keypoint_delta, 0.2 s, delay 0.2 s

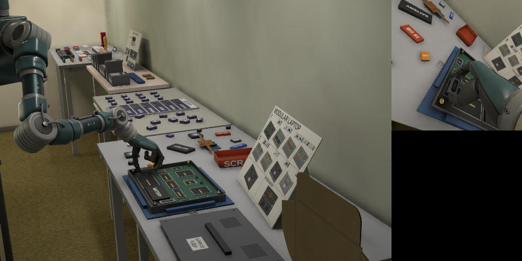R -201 663 1840, 0 100 0, 95 0 32, 45, tips 16 16 124, 24 76 126, 6 76 125, -10 43 55, -22 42 50. Base. Camera 704, -1 28 96, 100 4 0

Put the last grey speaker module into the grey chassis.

R496504501513500504485500495t500509499i500495499m500497499r500500500l500500500 B500500500
